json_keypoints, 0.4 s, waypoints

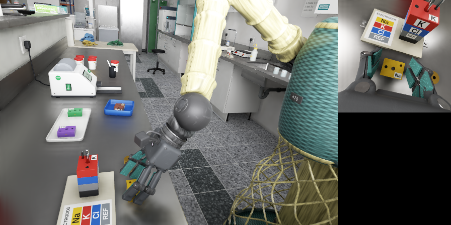R 782 263 33, 56 8 -83, 15 -99 0, 72. Camera 775 656 413, -15 -90 -42, -99 12 10
{"arm": {"points": [715.3, 253.7, 132.4, 775.2, 309.0, 33.0, 789.0, 218.0, 33.3]}}

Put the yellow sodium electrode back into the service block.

{"arm": {"points": [715.7, 253.0, 132.4, 777.6, 295.4, 33.1, 787.4, 230.2, 33.3]}}
